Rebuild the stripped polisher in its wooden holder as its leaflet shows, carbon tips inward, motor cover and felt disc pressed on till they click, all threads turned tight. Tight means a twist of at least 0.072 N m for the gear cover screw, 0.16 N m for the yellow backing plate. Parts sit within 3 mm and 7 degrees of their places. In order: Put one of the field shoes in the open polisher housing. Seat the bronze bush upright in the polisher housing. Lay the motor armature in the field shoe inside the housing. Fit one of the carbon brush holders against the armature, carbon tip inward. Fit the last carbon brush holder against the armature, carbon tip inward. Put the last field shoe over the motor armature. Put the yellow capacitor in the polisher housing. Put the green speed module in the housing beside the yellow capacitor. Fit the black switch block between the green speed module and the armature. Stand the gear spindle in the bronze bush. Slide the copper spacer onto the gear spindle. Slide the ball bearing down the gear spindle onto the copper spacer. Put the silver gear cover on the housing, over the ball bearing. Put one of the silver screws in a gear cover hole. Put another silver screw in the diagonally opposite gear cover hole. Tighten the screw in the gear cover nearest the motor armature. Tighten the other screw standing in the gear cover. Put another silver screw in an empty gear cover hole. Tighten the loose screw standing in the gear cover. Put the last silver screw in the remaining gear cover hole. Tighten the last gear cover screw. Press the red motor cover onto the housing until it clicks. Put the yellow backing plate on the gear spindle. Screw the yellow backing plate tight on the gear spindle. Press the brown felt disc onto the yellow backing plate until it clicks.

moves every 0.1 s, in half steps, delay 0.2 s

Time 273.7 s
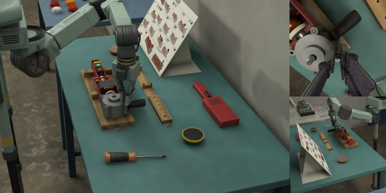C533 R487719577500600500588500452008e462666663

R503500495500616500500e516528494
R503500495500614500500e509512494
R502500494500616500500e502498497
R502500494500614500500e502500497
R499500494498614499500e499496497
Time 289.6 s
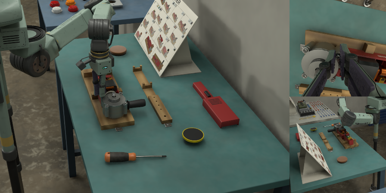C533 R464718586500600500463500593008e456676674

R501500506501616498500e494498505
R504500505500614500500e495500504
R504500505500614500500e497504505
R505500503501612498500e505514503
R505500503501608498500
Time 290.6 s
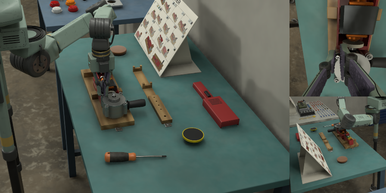C533 R465718588500600500595500531008e457681675

R498500496500408500507
R496500495500386500500
R496502495500384500500
R498502496500382500500e474452499
R499500494500382500500e491480499
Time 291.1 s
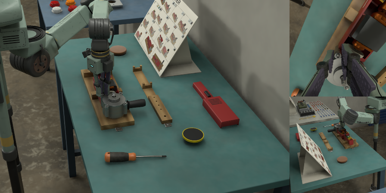C533 R464718588500600500560500580015e452672676

R500498493497384501500e499496497
R502500494498386499500e502498497
R502500497500386500500e507502497
R502500497500384500500e508504496
R505500496500386500500e504500498
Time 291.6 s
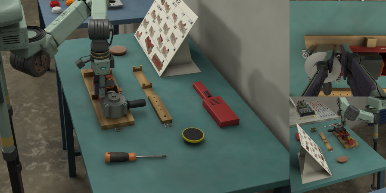C533 R464718586500600500461500592015e449665675

R505500496500382500500e502498497
R505500496498384499500e506504499
R506500499498384499500e504508501
R504500501500384500500e497494501
R504500501500402500485e502504501
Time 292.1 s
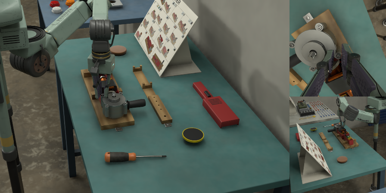C533 R465718585500600500401500513015e451665674

R500500500500476500500e520532499
R498500499500560500500
R496502499500606500500e535558495
R496502499500614500500e517532500
R496502502500618500500e501508503
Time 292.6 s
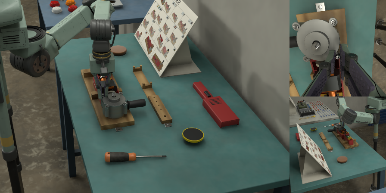C533 R465718585500600500400500492008e454671674

R496502502500618500500e493494503
R498502503500616500500e499504502
R498502503500616500500e498504503
R499502504500618500500e495500504
R499502504500616500500e495500504
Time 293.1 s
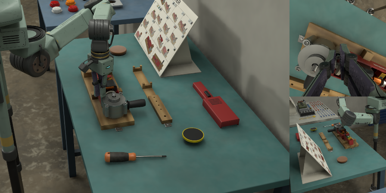C533 R464718586500600500443500582007e456675674

R501502506500616500500e496500502
R501502506501616498500e493494503
R504502505501616498500e491492506
R505500503500616500500e501508503
R505500503500616500500
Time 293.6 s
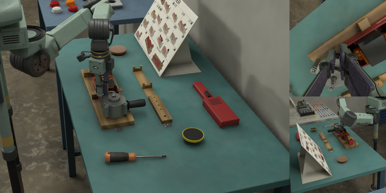C533 R464718588500600500540500592007e455675675

R506500502500608500500e529554493
R504500501500570500500
hold
hold
hold
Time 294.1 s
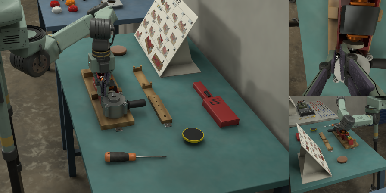C533 R465718588500600500595500532007e458683675

R498500499500454500510
R497500498498408499507
R496500495500386500500e462430510
R496500495500384500500
R498498496500384500500
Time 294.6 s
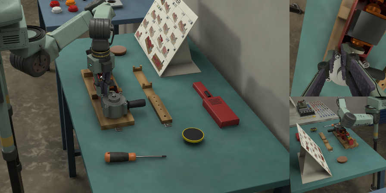C533 R464718588500600500574500567014e456679676

R499498494498386499500e477458499
R501500496498384499500e494486498
R502502494499386502500e502496497
R502500494499384502500e503496495
R503500495500382500500e505500496
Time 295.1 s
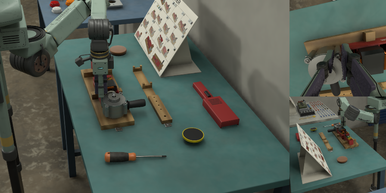C533 R464718587500600500481500598015e449665676

R504500498500384500500e507506497
R504500498500386500500e504502498
R504500498500386500500e501498498
R506500499500386500500e504504498
R507500500500382500500e504508501
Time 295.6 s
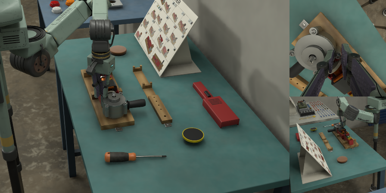C533 R465718586500600500406500534015e450665675

R506500502500398500485e502504501
R500500500500476500500
R497500498500560500500
R496502499500608500500
R496502499500616500500e523540499
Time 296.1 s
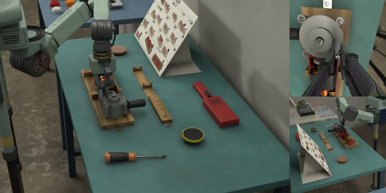C533 R466718586500600500404500473008e451666674

R496502502498614499500e508522498
R496502502498618499500e502512501
R498502503500616500500e498502503
R498502503500614500500e492492504
R499502504501614498500e494496505
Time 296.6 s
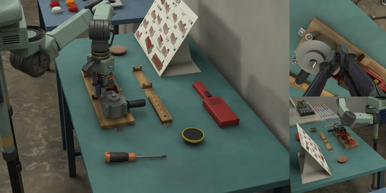C533 R464718586500600500427500569007e456676674

R499502504501616498500e495500504
R501502506500616500500e492496504
R501500506500618500500e498506503
R502502504500616500500e501508503
R504502505500616500500e496500502
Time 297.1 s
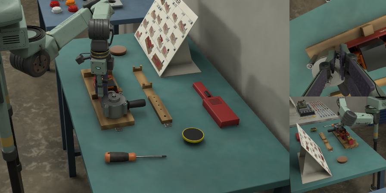C533 R464718587500600500521500598007e455675675

R505500503500614500500e506514499
R505500503501608498500
R503500502501570498500
R502500501500528500500
hold
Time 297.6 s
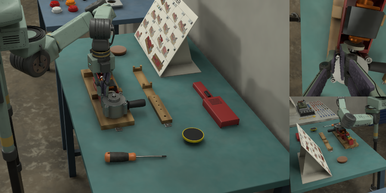C533 R465718588500600500593500536007e456680675

hold
R498500499500454500510
R497500498500408500507e467440509
R496500495500386500500
R496498495500384500500
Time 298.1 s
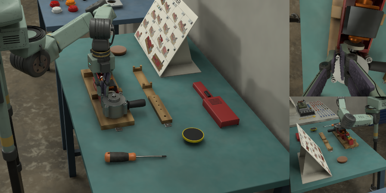C533 R465718588500600500586500550009e457680675

R498498496500382500500e471446500
R498500496500384500500e485470497
R501500496498386499500e497492498
R502500494498384499500e507504497
R502500494498384499500e509504494
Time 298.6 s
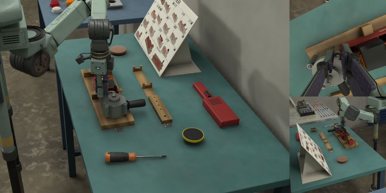C533 R464718587500600501502499600014e449665676

R503500495499384502500e505500496
R505500496499384502500e502498497
R505500496500384500500e505500496
R504500498500382500500e507506497
R506500499500384500500e503504499
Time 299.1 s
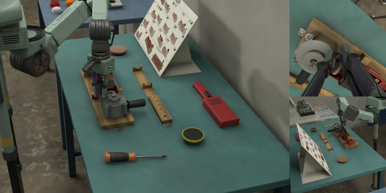C533 R465718586500600500415500552014e450665675

R506500502500384500500e500500500
R504502501500400500485e497496501
R500502500500476500500e513522502
R496502499500560500500
R496500499500606500500
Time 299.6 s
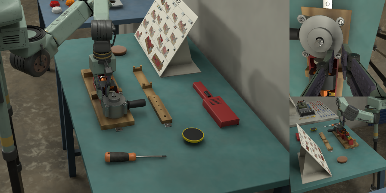C533 R466719586500600500407500462013e451665674

R496500499500618500500e521536498
R496500502500618500500e504512501
R496500502500616500500e501506503
R498500503500616500500e498506506
R498500503500616500500e495500507
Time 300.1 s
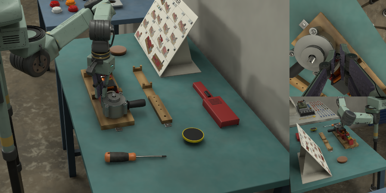C533 R465719586500600500415500552008e456675674

R499500504500616500500e495498504
R499500504500618500500e494498505
R501500506501614498500e492496509
R501500506501616498500e491494506
R504500505500616500500e495498504
